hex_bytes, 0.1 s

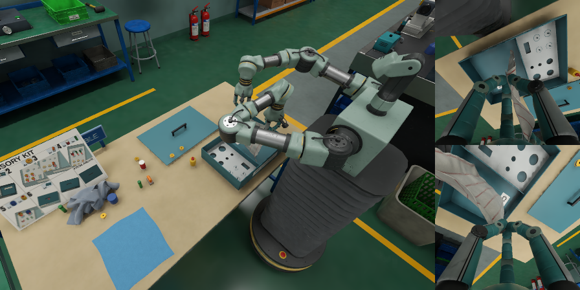R 165 766 907, 0 100 0, -75 0 66, 0, tips 0 -9 148, 2 3 145, -7 3 148. L 298 787 768, 0 100 0, -62 0 -79, 0, tips 0 8 148, 5 -6 148, -5 -5 148. Base. Camera 1062, 4 77 64, 100 -5 0

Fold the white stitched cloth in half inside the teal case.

7BB7F582E800800800AD080080080080080080080080080080C7B9830800800800F59800800800800800800800800800800800800
